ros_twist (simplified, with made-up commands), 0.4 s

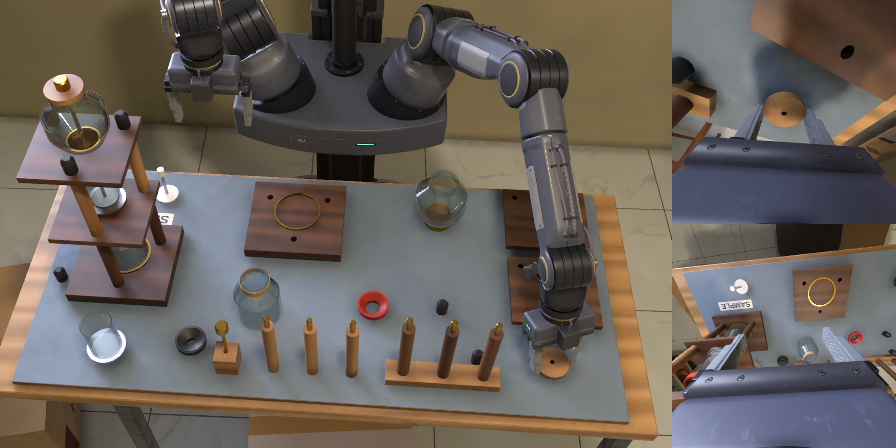R 379 -200 318, 0 0 -100, 0 100 0, 110. L 659 417 35, 25 10 -96, -35 94 0, 58. Base. Camera 1317 86 1280, -60 -5 -80, -7 100 0

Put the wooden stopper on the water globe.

right_twist: {linear: {x: 0.000, y: 0.000, z: 0.000}, angular: {x: 0.00, y: 0.00, z: 0.00}}
right_gripper: {position: 0.110}
left_twist: {linear: {x: -0.004, y: -0.002, z: 0.032}, angular: {x: 0.00, y: 0.00, z: 0.00}}
left_gripper: {position: 0.048}
cmd_vel: {linear: {x: 0.000, y: 0.000}, angular: {z: 0.000}}
